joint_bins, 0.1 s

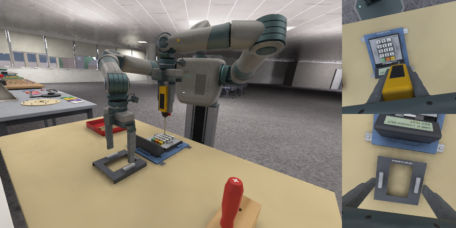R joints 97 14 -110 73 -78 75 -114, 708 -66 61, 0 0 -100, 19 98 0, 128. L joints 110 20 -98 107 108 -84 71, 527 22 212, 0 0 -100, 24 97 0, 42. Torso joints 643. Base. Camera 1103 350 376, -85 -44 -27, -47 88 5

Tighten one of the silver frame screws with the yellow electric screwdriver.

128 128 128 128 128 128 128 255 128 119 129 130 128 130 138 64 128 128 128 128
